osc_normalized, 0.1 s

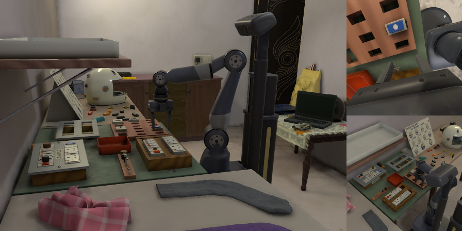R 309 -76 47, 0 1 -100, -100 -3 0, 62. Base. Camera 614 1330 462, -24 -94 -25, -97 25 1

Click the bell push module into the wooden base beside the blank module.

[0.001, -0.128, -0.012, 0.000, 0.000, 0.000, -0.13, 0.000, 0.000, 0.000]
